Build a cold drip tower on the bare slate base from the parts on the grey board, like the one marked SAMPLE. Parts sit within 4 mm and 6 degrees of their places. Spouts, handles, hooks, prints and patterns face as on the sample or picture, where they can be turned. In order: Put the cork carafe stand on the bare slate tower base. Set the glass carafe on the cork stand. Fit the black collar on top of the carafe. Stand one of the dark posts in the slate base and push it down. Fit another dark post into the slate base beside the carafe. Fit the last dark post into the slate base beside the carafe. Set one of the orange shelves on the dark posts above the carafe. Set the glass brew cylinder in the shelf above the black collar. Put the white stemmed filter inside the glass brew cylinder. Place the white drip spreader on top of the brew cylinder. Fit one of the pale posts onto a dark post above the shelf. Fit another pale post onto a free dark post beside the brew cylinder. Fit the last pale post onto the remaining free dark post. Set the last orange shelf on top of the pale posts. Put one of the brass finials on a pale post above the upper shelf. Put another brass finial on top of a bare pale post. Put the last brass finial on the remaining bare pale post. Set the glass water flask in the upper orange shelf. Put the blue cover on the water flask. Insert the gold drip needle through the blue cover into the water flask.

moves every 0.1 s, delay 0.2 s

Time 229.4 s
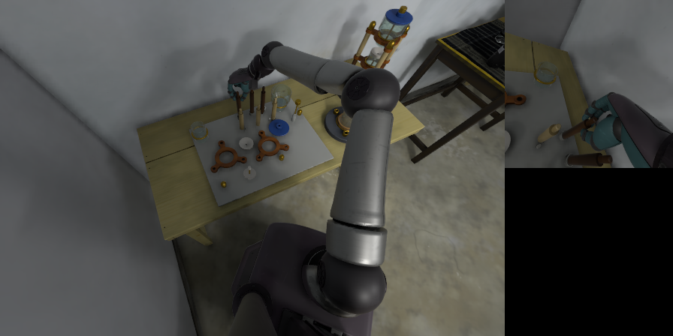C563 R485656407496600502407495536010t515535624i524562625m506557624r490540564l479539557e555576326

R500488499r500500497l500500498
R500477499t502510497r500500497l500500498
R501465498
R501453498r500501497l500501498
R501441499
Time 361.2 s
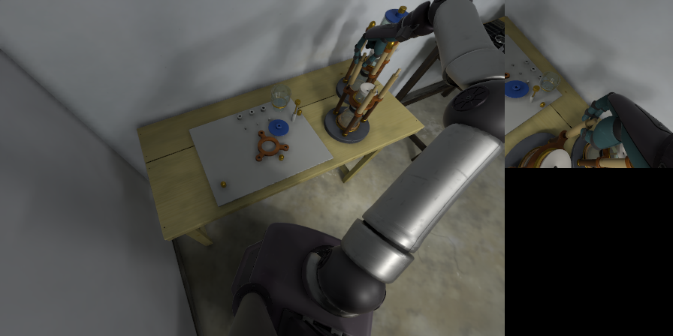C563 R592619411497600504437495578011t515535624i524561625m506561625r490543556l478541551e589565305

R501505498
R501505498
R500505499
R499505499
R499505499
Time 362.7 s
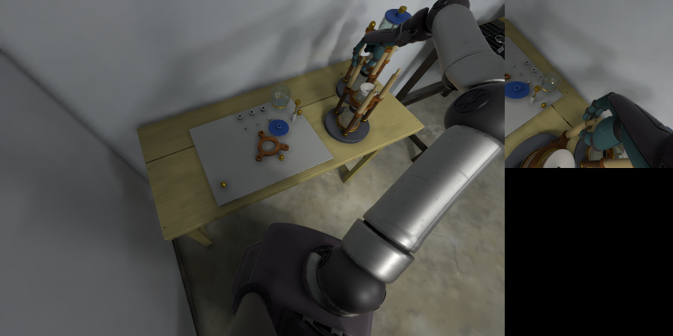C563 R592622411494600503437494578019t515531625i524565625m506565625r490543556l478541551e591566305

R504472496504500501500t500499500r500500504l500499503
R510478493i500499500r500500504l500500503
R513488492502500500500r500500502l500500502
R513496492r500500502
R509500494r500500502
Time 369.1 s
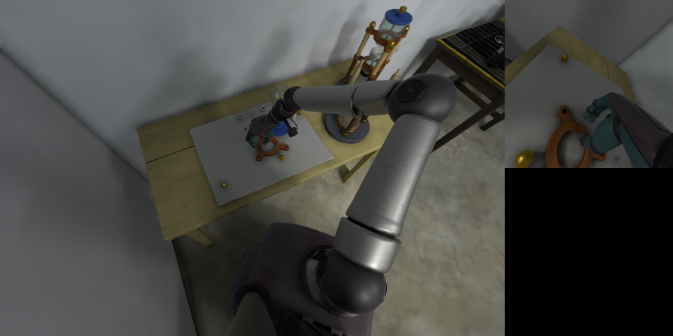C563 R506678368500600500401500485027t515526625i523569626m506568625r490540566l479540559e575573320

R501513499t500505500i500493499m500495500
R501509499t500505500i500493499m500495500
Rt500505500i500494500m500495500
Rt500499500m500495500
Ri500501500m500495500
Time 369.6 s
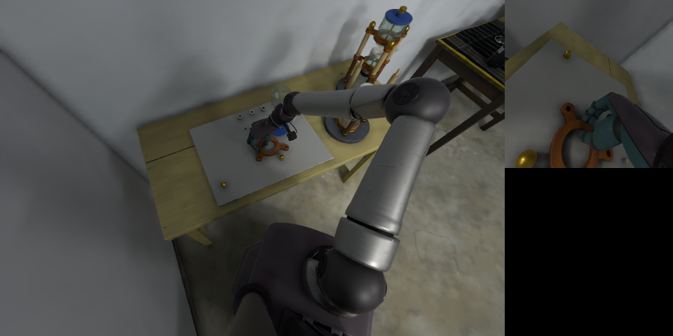C563 R506683368499600500401499485014t515532625i523559625m506561625r490540566l479540559e576576321

Rt500504499i500497499m500499500
Rt500510498i500495499m500498499r500500499
Rt501515496i499492498m500496497r500500497l500500498
Rt501518495i498491497m499494497
Rm499494497r500500497l501500497
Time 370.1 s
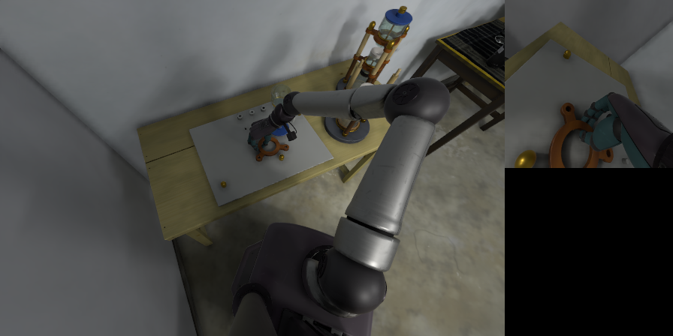C563 R506683368500600500401500485011t515532625i524558626m506558626r490540566l479540559e576577321

Ri498491497m499493497r500500497
Rt502516495r500500497l501501498
R501499499r500500497l500500498
R501492499
R502483500500501500500r500501497l500500498
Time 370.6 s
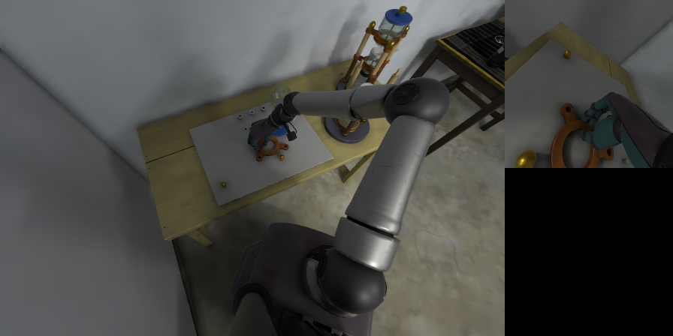C563 R506683368499600500401499485010t515533625i524558626m506558625r490540561l479540555e576577321

R505469501500503500500
R510458503500506500500
R519448506500510500500i498490496m500493497r500501498l500501498
R528443510500515500500
R535442513500519500500
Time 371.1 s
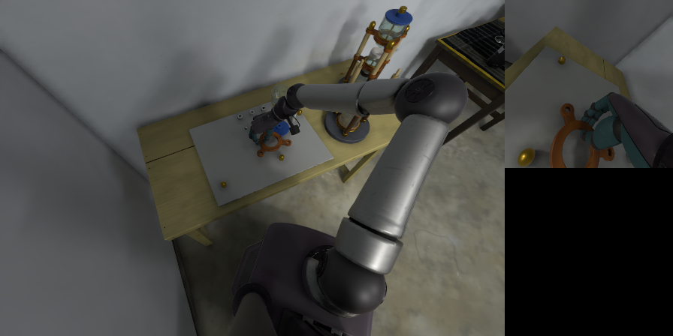C563 R508673368500600500401500489010t515533625i524558626m506558625r490541558l479540553e577571318

R540444515500521500500r499501499l500501499
R542448515500522500500
R543452516500523500500
R543456516500524500500
R544458517500524499500
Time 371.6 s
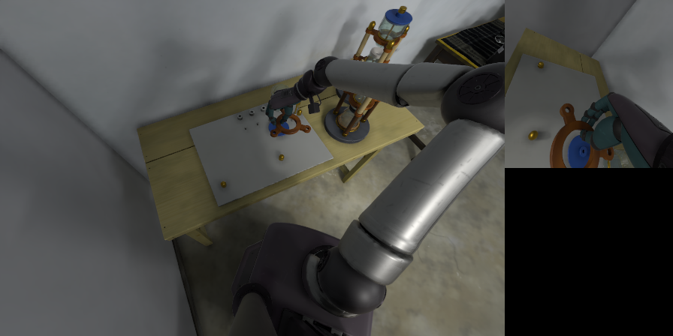C563 R523649375499600500402499518009t515533625i524557626m506558625r490542556l478542551e581556303

R544461517500524500500
R544462517500523500500
R544465516500523500500
R543466516500523499500
R543468516500524499500
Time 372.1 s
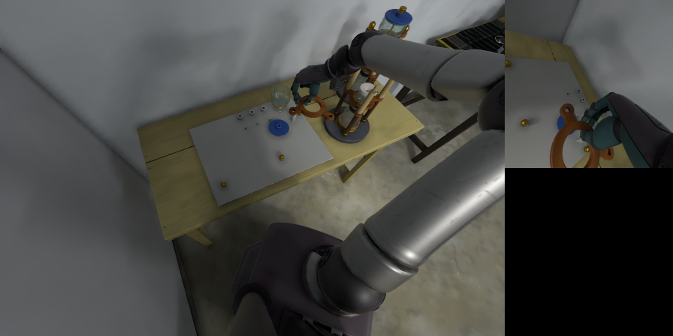C563 R542632382499600500414500551009t515533625i524557626m506558625r490542556l478542551e580547291

R543469517501524500500
R544471517501524500500
R544473517500523500500t504516495r500501500
R543475516500523499500
R543476516500523499500
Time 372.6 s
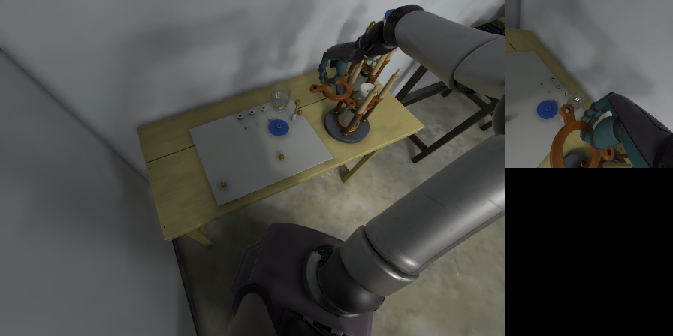C563 R561618390500600501438499578009t515533625i524557626m506558625r490542556l478542551e577542286

R543478516501524499500
R543480517500524500500
R543484517500524500500
R544487517500523500500
R544490517501523499500
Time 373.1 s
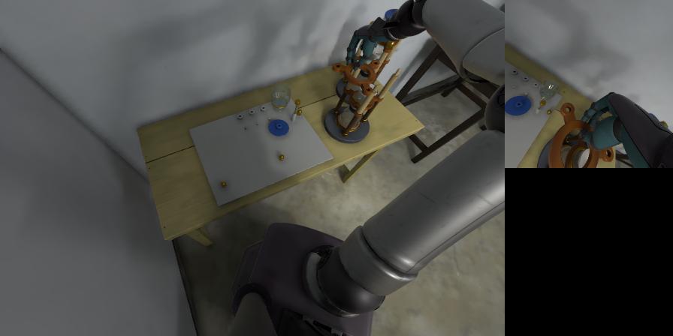C563 R580609398500600500469500595009t516533625i524557626m506557625r490543556l478542551e575541287

R543494516501523499500
R540502515500522500500
R536508514500520500500
R526514510500515500500
R516516505
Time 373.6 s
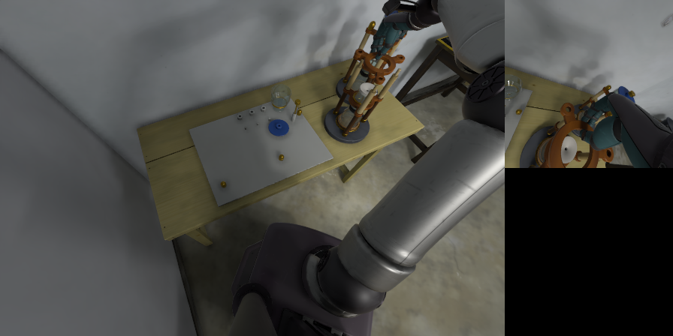C563 R598607405500600500502500600009t516533625i524557626m506557625r490543556l478542551e574544293

R506511501500504499500
R502506499
hold
Rt502516494i498490496m500494497
hold
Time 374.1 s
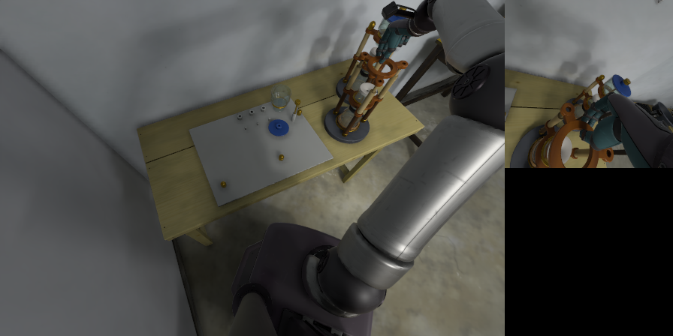C563 R604612407501600500513500599009t516533625i524557626m506557625r490543556l478542551e574547297

hold
R501501499499500501500
R502503499498500502500
R502505499
R502506499498499502500
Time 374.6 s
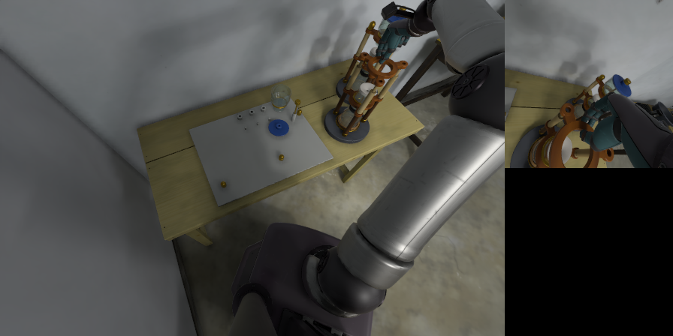C563 R604612407500600499513501599010t515532624i524557625m506557625r490543556l478542551e574547297

R500506499
R500506499
R500506499
R500506499
R500507498
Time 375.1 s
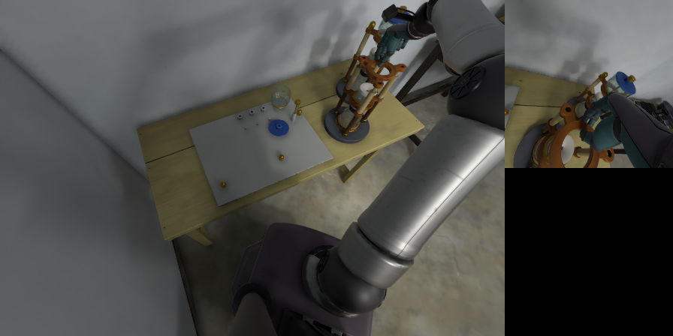C563 R604615407498600497513503599009t515533624i524557626m506557625r490543556l478542551e575549298

R500507498
R500507498
R500506499
R500506499
R500505499
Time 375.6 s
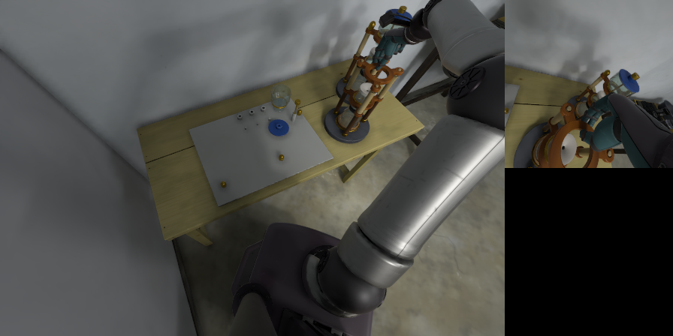C563 R604619407498600497513503599009t516533624i524557625m506557625r490543556l478542551e576549299

R500503499
hold
R500500499
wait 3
Rt502517495m500495498
R501500499
hold
hold
Rt501508498i499495498m500498499
Rt500499500i500499500m499500500
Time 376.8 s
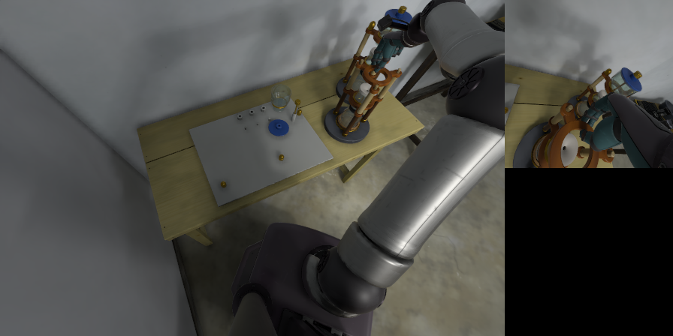C563 R604620408498600497513503599010t516532625i524557625m507557625r490543556l478542551e576550299

Rt500498500i500502500m500502500
Rt500496500i500504500m500504500
R500499499t500493500i500510500m500509500r500499502l500499501
Ri500509500r500497503l501497503
Rt500498500i500505500r500498506l500499504
Rt500501500r500499504l500499503
Rl501499506
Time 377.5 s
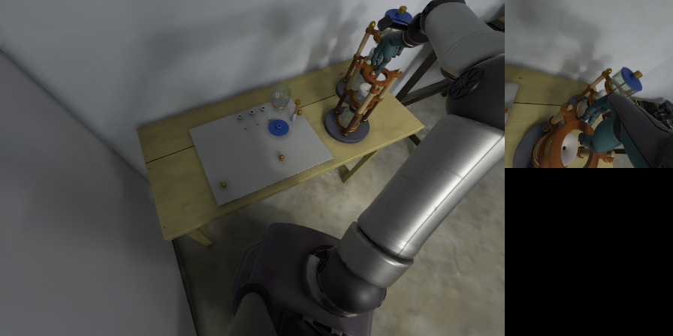C563 R604621407498600497513503599026t516525625i524566626m507565625r490542558l478541552e576550299

Rr500500502
R500498499t499501500r500500502
Rr500500502
Rr500500502
Rr500500502
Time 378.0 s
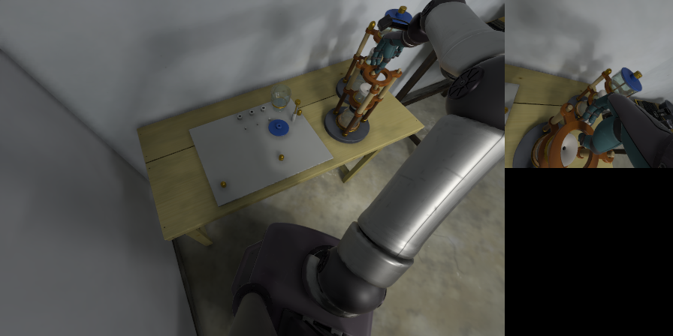C563 R604620408498600497513503599026t515526625i524567626m506567625r490540563l479539559e576550299

Rr500500502
hold
R500495498
R500488498
R498480497501499500500t500498500i500502500m500502500
R494474494501497500500
R485476489501492500500
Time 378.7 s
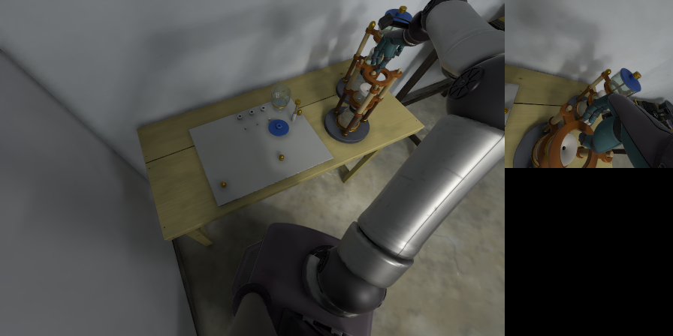C563 R604619407498600497513503599025t515527625i524567626m506567625r490540566l479539559e576550299

R474482481500486500500
R465491475501481499500
R461500472501478499500
R460507471501477500500
R460513471501477500500
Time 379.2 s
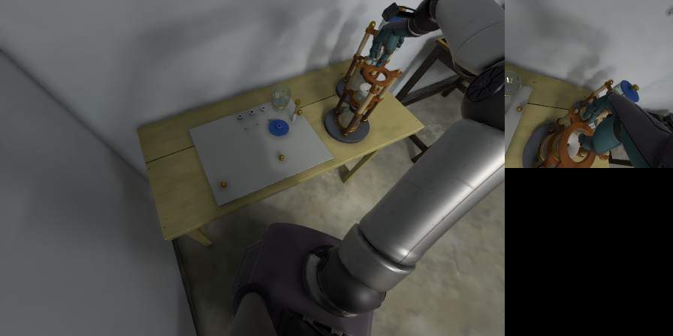C563 R597611402499600498499502600029t515525625i524569626m506569625r490540566l479539559e574544292

R460517471501477501500
R459519471501477500500
R460521471501477501500
R459523471501477501500
R460525471501477501500
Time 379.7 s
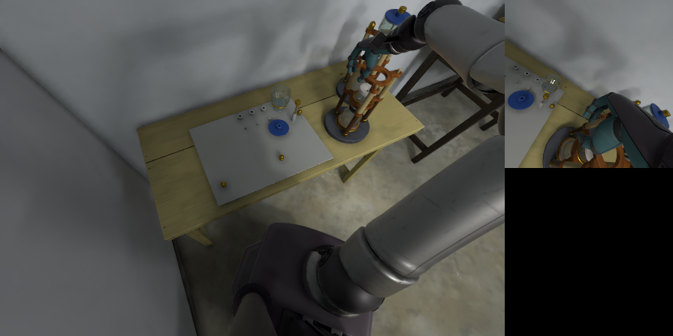C563 R579616391500600500465500594029t515525625i524569626m506569625r490540566l479539559e576540283

R460527471501477501500
R460529471500477501500
R460531471500477501500
R459532471500477501500
R460534472501478501500
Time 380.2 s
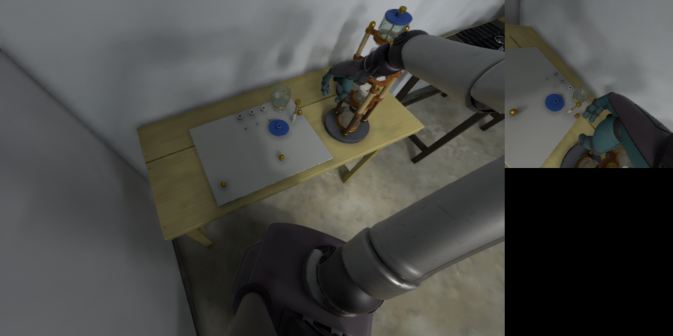C563 R562627379499600501435499576029t515525625i524569626m506569625r490540566l479539559e579540279

R460536472501478501500
R460539472501478501500
R461543472501477501500
R462547472501478501500
R465550475500480501500
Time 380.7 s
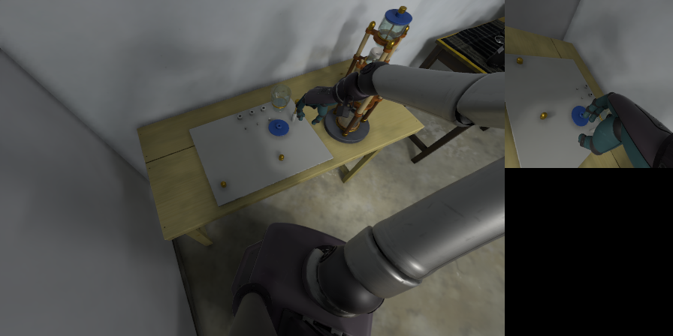C563 R544643367498600501414497550029t515525625i524569626m506569625r490540566l479539559e585544282

R470551478500483501500
R478548484500487501500e507529531
R486542489501492500500e506526525
R493532494501496500500e504520519
R497523496
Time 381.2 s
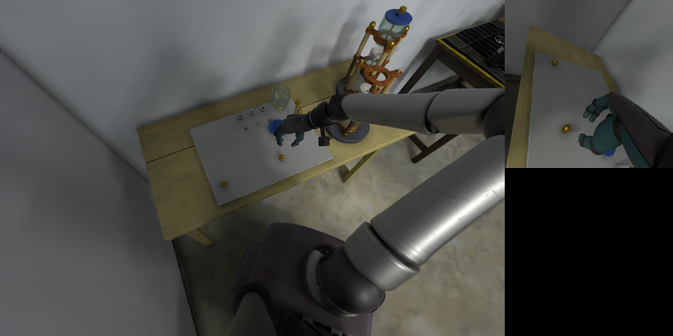C563 R530664357496600501403496524029t515525625i524569626m506569625r490540566l479539559e591556295

R499514498
R500507499500500500500
hold
hold
hold
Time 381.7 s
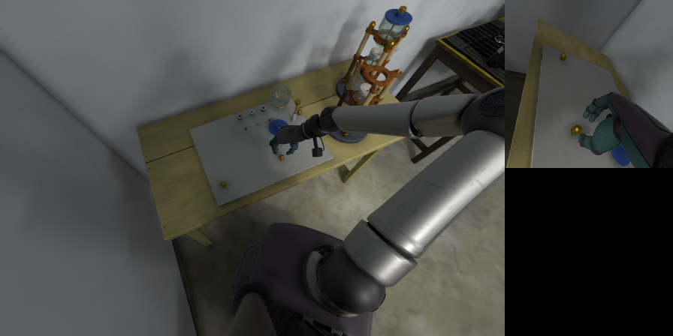C563 R528674355496600501402496520029t515525625i524569626m506569625r490540566l479539559e592562300

R501503498
R501507498500499500500
R502514497
R501517498t500507500i500494500m500495500
R501517499
R500514499t500507500i500494500m500495500
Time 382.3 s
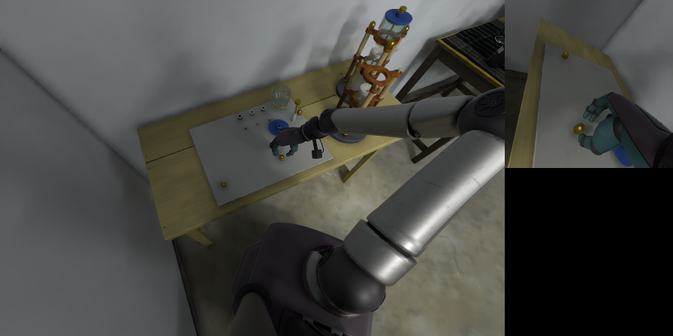C563 R528677355496600501402496519029t515525625i524569626m506569625r490540566l479539559e593564301

R500508499t500506500i500494500m500495500
R500504499t500501499i500494499m500495500
Ri499499499m500495500
Rt501509498i499496499m500498499
Rt502522494i498491498m499494497r500500498l500501498
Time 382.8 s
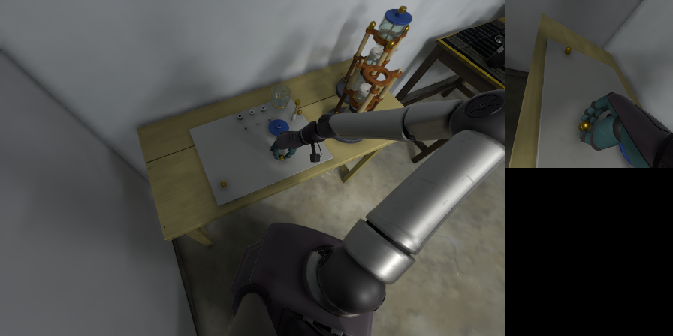C563 R528682355496600501402496519015t514531625i525561626m506561625r490540566l479539559e594568304

Rt504531488i497485495m499490494r500500497l501500497
R500499499m499489494l501500497
Rt504527489i497483493m500488494r500500497l501500497
Ri497482493m500487494r500500497
Rt504527489l500500498
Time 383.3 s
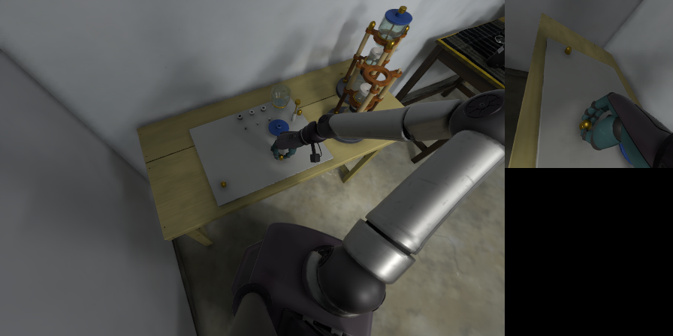C563 R528682355496600501402496519011t514535624i524562626m505561625r490540563l479539556e594568304

Rt504528488r500500497l500500498
R500498499t504529487i496482493l500500498
R501492499m499486493r500501497l500501498
R501484499t505530487
R504473501500501500500t505529487i496481493l500501499
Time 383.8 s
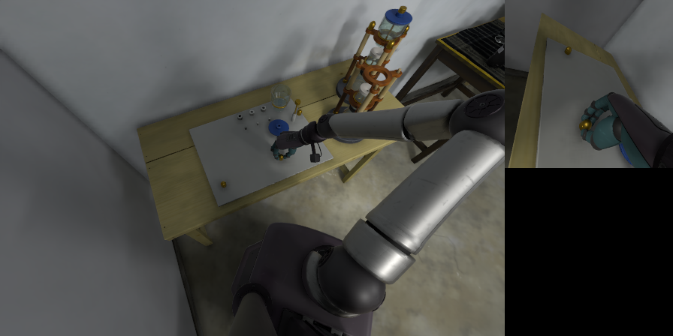C563 R528682355496600501402496519011t514535624i525561626m506560625r490540559l479539553e594568304

R507463502500502501500r500501499l500501499
R515453505500504501500
R522447507499505500500
R531446511499506500500t506529487i494481492r499501499l500501499
R536447513500507500500
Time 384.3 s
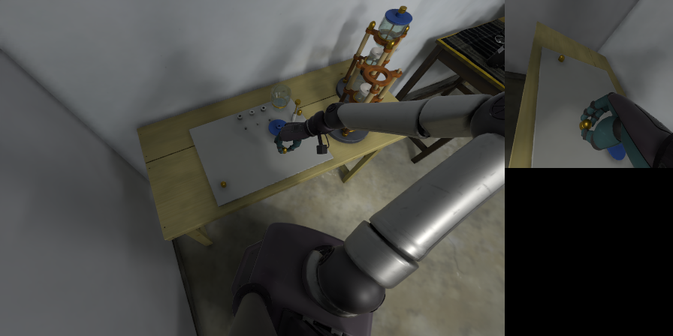C563 R531668356495600501403495522009t513536624i526560626m505560625r490542557l478541551e593560297

R540450515500509500500
R542452515500509500500
R543454516500510500500
R545455516500510500500
R546457517500510500500
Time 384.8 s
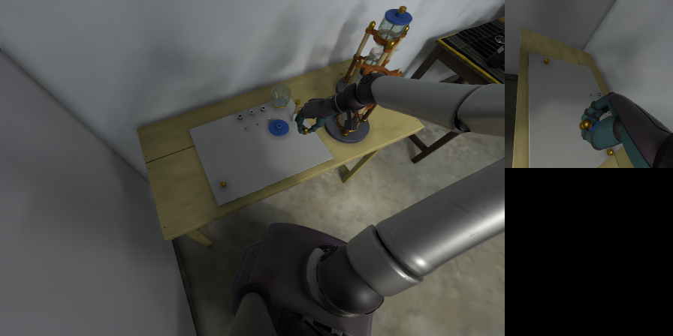C563 R547646362496600501406496533010t514536624i525561626m504559624r490542556l478542551e591549284

R547458517499510500500
R548459518499511500500
R549460518500511500500
R549461518500511500500
R549463518500511500500
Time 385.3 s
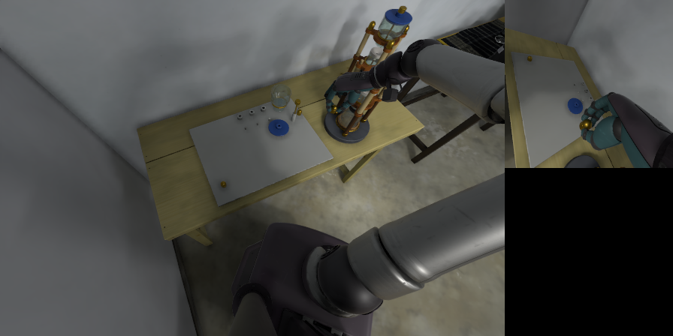C563 R567628370496600501412496548010t514536624i525561626m504559624r490542556l478542551e590545278

R548466518500511500500i495479491m501487494r500501500
R545470517500510500500
R539476514500509500500
R532483512500507500500
R523494508500505500500t503529487m501488494
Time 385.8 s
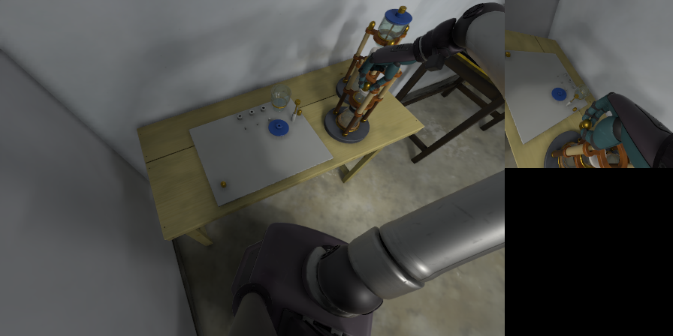C563 R588613378496600502421495561010t515535624i523562626m505559625r490543556l478542551e592547279

R515502505500503499500
R508505502
hold
Rt501529487m499489494
hold
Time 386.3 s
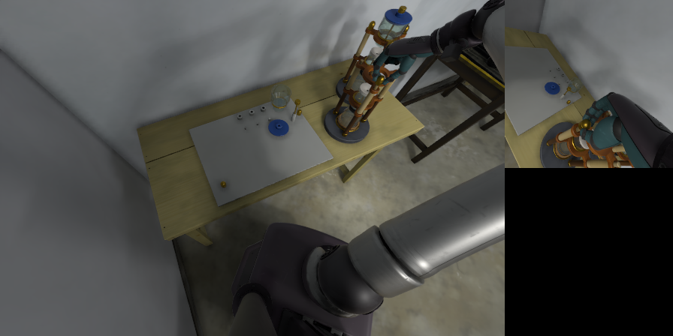C563 R596612381496600502425496566011t516535624i522563626m507559625r490543556l478542551e594550282

hold
hold
R500501499501500500500
R500502498
R500504498
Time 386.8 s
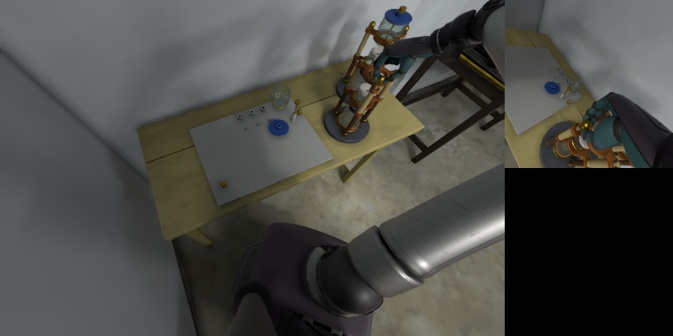C563 R597612382497600502425496566011t513535624i521563626m506559625r490543556l478542551e594550282

R500504498
R500504499t502521492i499481493m500492496r500500499
R500504499t502520493i500482493m500493496
R500503499
Rt504521493
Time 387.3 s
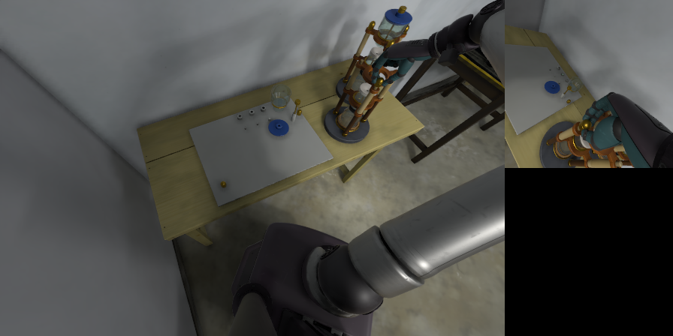C563 R597614381497600503425496566011t512535624i522562626m506559625r490543556l478542551e594550281

hold
Rt507521493i496486495
hold
Rt508521493
R499502499
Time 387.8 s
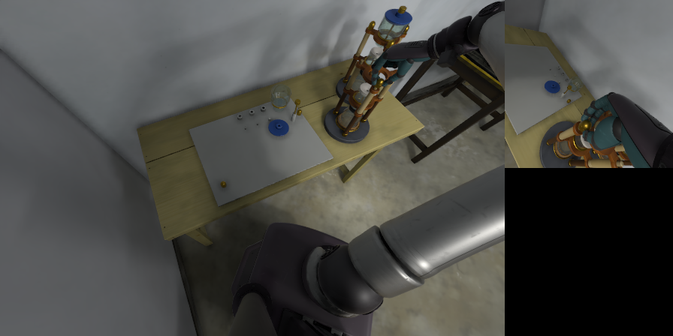C563 R597614381497600503425495566009t510535624i525560625m506559624r490543556l478542550e595550282

R499505499t509521493i496484494
R499507499
R499507499
R499507499t508525491i496482493m500493498
R499508499t508528489i496480492m500492497
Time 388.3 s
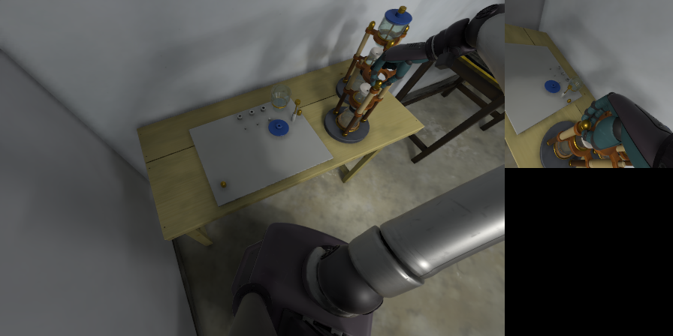C563 R597616382497600503425495566010t512534624i524561626m506558624r490543556l478542550e595551282

Rt508531487i496479491m500491496
hold
hold
R500501499t504516495i499489496m500496498
R499498499500500501500t501500500i501500500m500500501
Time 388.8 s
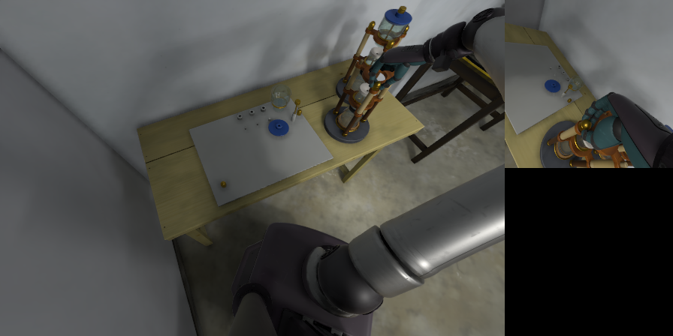C563 R596617382497600503425495566010t512535624i523561626m506557624r490543556l478542550e595551282

Rt500498500i500502500m500502500
Rt500496500i499504500m500504500
Rt501492499i499507499m500509500r500499502l500499501
Rt502493500m500510501r500498506l501498505
Rt502496500i500502500m500505501r500499504l500499504
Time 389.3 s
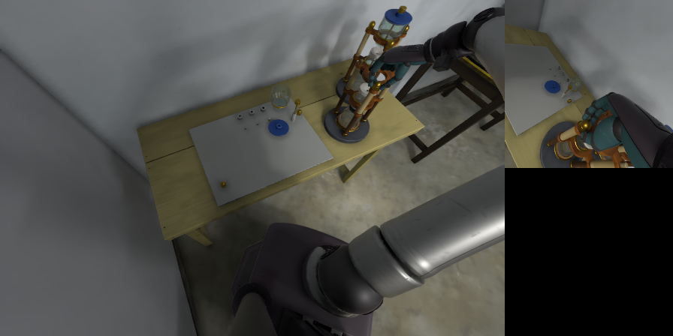C563 R596617382496600503425495566017t512531625i524564626m506560624r490543556l478542550e595551282

R500497499t502500500i500499500r500497504l501498504
R500491499r500499505l500499504
R500483499l501499504
R499474498
R496469497t500498500i500502500m500502500r500500502l501500502
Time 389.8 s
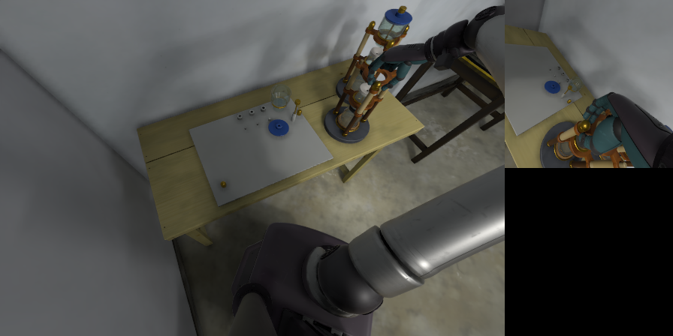C563 R596615382496600503425495566026t515526624i523567625m506567625r490540563l478539557e595551282

R488475494500497499500r500500501l500500501
R478486490500494499500
R464501484500490500500
R454511479500488500500
R446519475500486500500
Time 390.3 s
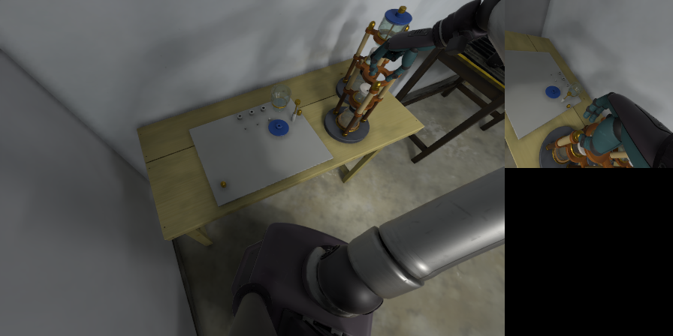C563 R591606380496600503422495563030t515524624i523569625m506569625r490540566l479539559e592548280

R442523473500485500500
R440525473500485500500
R440526473500485500500
R441526473500485500500
R441527473500484500500
